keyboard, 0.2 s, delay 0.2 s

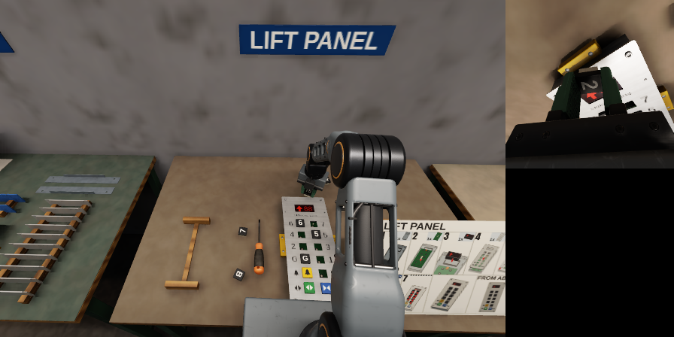R 218 675 539, 0 100 1, 88 0 -47, 29. Base. Camera 758, 0 72 70, 100 0 0

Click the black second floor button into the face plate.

> a10 s40 q23 x29
